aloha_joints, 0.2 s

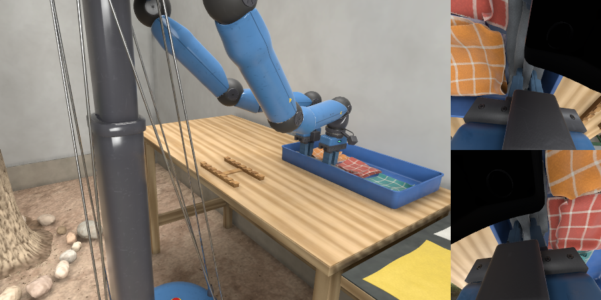R joints -12 32 61 2 -95 -79, 603 -101 31, -4 3 -100, 100 1 -4, 20. L joints -20 37 52 2 -91 -69, 604 16 31, -4 -3 -100, -100 -1 4, 16. Torso joints 696. Base. Camera -333 -836 478, 52 79 -32, 84 -54 1
[-0.347, 0.654, 0.905, 0.041, -1.583, -1.212, 0.17, -0.201, 0.562, 1.064, 0.036, -1.660, -1.377, 0.21, 0.696, 0.000, 0.000, 0.000]

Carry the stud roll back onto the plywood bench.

[-0.344, 0.661, 0.883, 0.048, -1.574, -1.215, 0.09, -0.200, 0.565, 1.051, 0.037, -1.653, -1.377, 0.11, 0.695, 0.000, 0.000, 0.000]
